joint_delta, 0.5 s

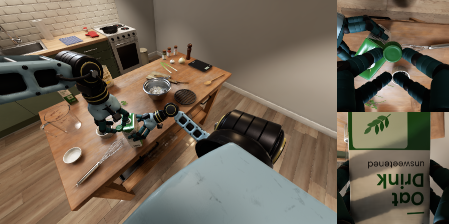R joints -13 18 6 122 72 -69 -146, 436 -135 145, 45 78 -43, -86 50 0, 83, tips 19 -53 131, 19 46 132, -19 45 132, -19 -58 133. L joints 129 -5 -118 84 -45 70 163, 411 -81 281, 0 0 -100, -5 100 0, 22, tips 18 19 131, 19 -19 131, -19 -9 128, -19 9 127. Torso joints 838. Camera 108 -56 633, 45 -45 -77, -71 -71 0

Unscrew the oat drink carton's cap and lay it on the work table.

R520510521516514483549485t500513501i499483500m499484500r500506502 L500500500500500500500485t500493498i499511496m500499500r500500500
